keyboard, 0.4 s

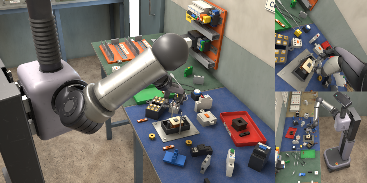R 137 668 914, -1 100 0, 95 0 32, 24, tips 13 20 104, 20 56 106, 6 57 105, -9 36 47. Base. Camera 792, 0 55 83, 100 0 0

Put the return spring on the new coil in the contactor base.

> d9 f41 x15
